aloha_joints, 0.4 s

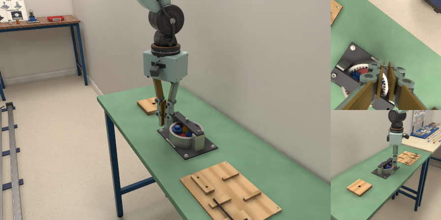R joints 16 39 108 0 33 -36, 734 -209 105, -1 0 -100, -35 94 0, 8. Torso joints 155. Base. Camera 256 -854 575, 52 71 -47, 80 -59 0
[0.287, 0.675, 1.889, -0.007, 0.582, -0.635, 0.05, 0.155, 0.000, 0.000, 0.000]

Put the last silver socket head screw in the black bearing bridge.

[0.258, 0.681, 1.839, -0.002, 0.620, -1.212, 0.00, 0.155, 0.000, 0.000, 0.000]
